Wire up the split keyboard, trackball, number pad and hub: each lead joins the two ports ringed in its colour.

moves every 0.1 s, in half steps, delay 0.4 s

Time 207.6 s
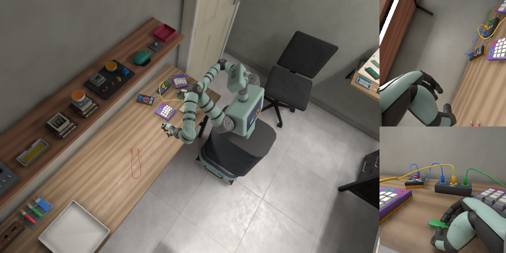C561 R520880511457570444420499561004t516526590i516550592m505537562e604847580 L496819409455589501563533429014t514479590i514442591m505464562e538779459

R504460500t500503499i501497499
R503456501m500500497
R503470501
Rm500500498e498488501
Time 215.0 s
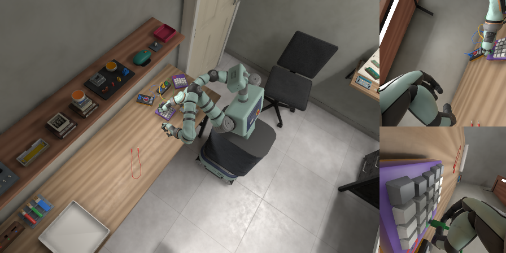C561 R482868481430561536451496413003t515528590i515548592m506538553e579827533 L496819408455589501563533429014t514479590i514442591m505464562e538779459

R504508502
R504510502
R504512502
R504514502
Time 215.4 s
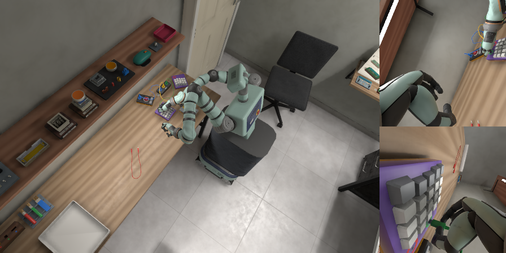C561 R482868481430561536451496413003t515528590i516548591m506538553e579828532 L496819408455589501563533429014t514479590i514442591m505464562e538779459

R504512502
hold
R502506503
hold
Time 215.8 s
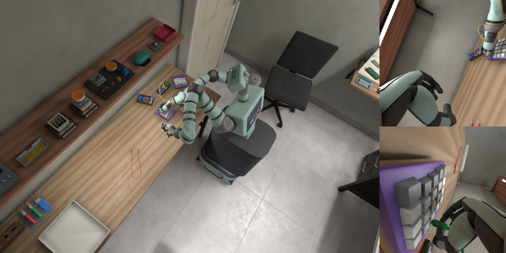C561 R482869482430561536451495413002t513528590i516549592m506538553e579829533 L497819408455589501563533429014t514479590i514442591m505464562e538779459

hold
hold
R500508504
R498512504
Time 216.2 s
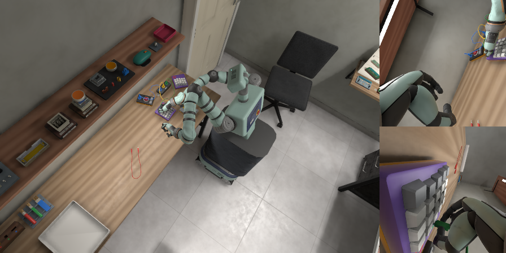C561 R483870481430561536451495413002t513529590i516549592m506538553e579829533 L496819408455589501563533429014t514479590i514442591m505464562e538779459

R499516503t506516492
R501518502
hold
hold
hold
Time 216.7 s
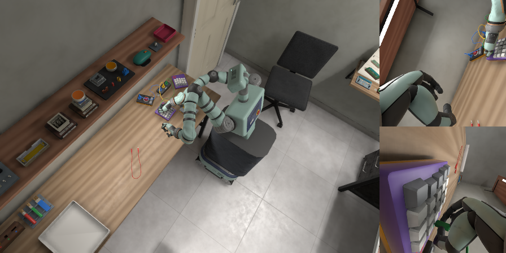C561 R482871482430561536451495413002t512529590i516549592m506538553e579830532 L497819408455589501563533429014t514479590i514442591m505464562e538779459

hold
hold
R504498502t503509496i501490495
R504492502t500501500i500499500
R504490502t500499500i500501500
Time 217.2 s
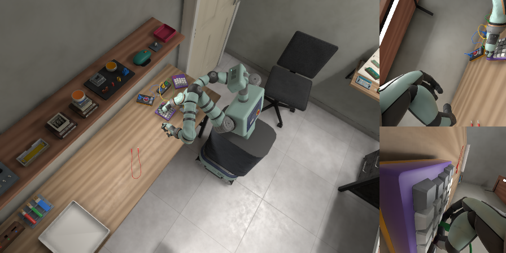C561 R482872482430561536451495413002t513529590i516549592m506538553e579831532 L496819408455589501563533429014t514479590i514442591m505464562e538779459

Rt499498500i500502500
Rt499498500i500502500
R506492501t499497500i500502500
R511484498t501495500i500505499m500499503
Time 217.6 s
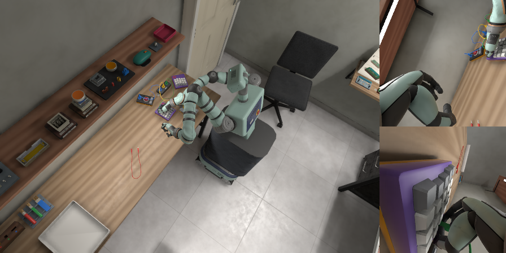C561 R482872482430561536451496413002t513529590i515549592m506538553e579830532 L496819408455589501563533429014t514479590i514442591m505464562e538779459

R516478495t501497500m500500505
R517476494t502498500i499503499m500500505
R517478494i499501500m500500505e499482503
R511484495m500499504
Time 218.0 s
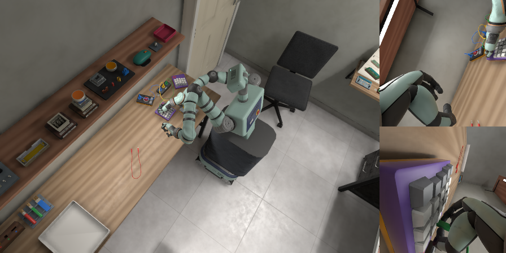C561 R482871482430561536451496413006t512527590i515552592m506538553e579830533 L496819408455589501563533429014t514479590i514442591m505464562e538778459

R506492499m500499504
hold
hold
hold
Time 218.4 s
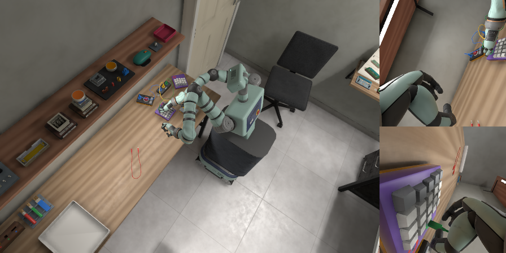C561 R485867481430561536451496413011t514523590i515556591m506537558e579826535 L496819408455589501563533429014t514479590i514442591m505464562e538778459

hold
R493496507t500501500i500499500
R483496511t501504499i501496499m500500499
R485494510t500501500i500499500m499500500
R488494507t501504499i501496499m500500498e498512489
Rt500502501i500496501m500500501
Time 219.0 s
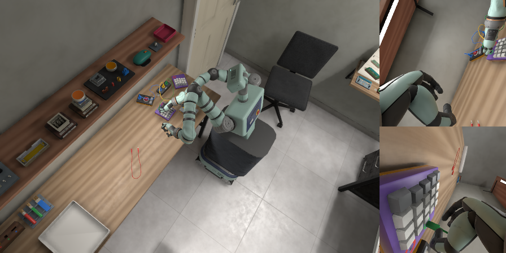C561 R485866480430561536451496413010t514523590i514556591m506536562e579826535 L496819408455589501563533429014t514479590i514442591m505464562e538778459

Rt500503501m500500501
Ri500496501
Rt500502500i501495500
Rt500503500i501495500
